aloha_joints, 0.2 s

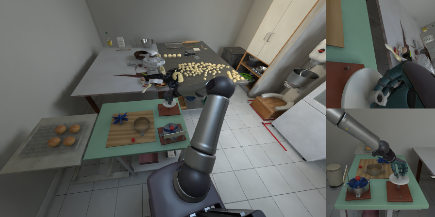R joints 39 54 34 84 -2 13 -68, 680 -124 131, 20 -23 -95, 79 61 2, 19, tips 15 29 124, 21 63 126, 4 64 125, -12 58 122, -28 60 109. Torso joints 751. Base. Camera 19 130 811, 64 -19 -74, -29 -96 0
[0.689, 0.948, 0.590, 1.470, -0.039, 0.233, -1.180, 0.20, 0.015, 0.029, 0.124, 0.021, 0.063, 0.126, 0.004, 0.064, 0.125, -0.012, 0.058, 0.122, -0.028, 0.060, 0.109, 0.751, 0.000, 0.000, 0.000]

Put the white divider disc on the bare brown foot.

[0.689, 1.006, 0.590, 1.467, -0.052, 0.184, -1.199, 0.04, 0.016, 0.044, 0.120, 0.020, 0.054, 0.123, 0.004, 0.058, 0.123, -0.012, 0.058, 0.122, -0.028, 0.060, 0.109, 0.751, 0.000, 0.000, 0.000]
